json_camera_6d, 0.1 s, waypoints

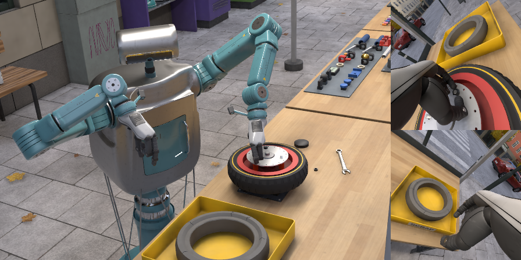R -138 78 1570, 8 90 44, 61 30 -73, 32, tips 16 15 124, 15 79 126, 6 44 74. L 202 103 1817, 8 89 45, -1 -45 90, 9, tips 17 -29 106, 18 -64 107, 7 -43 73. Base. Camera 1020, -8 -90 -44
{"right": {"position": [-0.138, 0.078, 1.570], "rotation": [0.785, -0.327, 0.527, 0.615, 0.303, -0.728], "gripper": 0.032, "thumb": [0.016, 0.015, 0.124], "index": [0.015, 0.079, 0.126], "middle": [0.006, 0.044, 0.074]}, "left": {"position": [0.202, 0.103, 1.817], "rotation": [-0.997, 0.076, 0.024, -0.013, -0.446, 0.895], "gripper": 0.009, "thumb": [0.017, -0.029, 0.106], "index": [0.018, -0.064, 0.107], "middle": [0.007, -0.043, 0.073]}, "base": [0.000, 0.000, 0.000]}

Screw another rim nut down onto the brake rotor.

{"right": {"position": [-0.138, 0.079, 1.569], "rotation": [0.785, -0.327, 0.527, 0.615, 0.302, -0.729], "gripper": 0.031, "thumb": [0.016, 0.015, 0.124], "index": [0.015, 0.079, 0.126], "middle": [0.006, 0.044, 0.073]}, "left": {"position": [0.203, 0.103, 1.817], "rotation": [-0.936, 0.218, -0.275, -0.343, -0.396, 0.852], "gripper": 0.010, "thumb": [0.018, -0.029, 0.106], "index": [0.018, -0.064, 0.107], "middle": [0.007, -0.043, 0.074]}, "base": [0.000, 0.000, 0.000]}
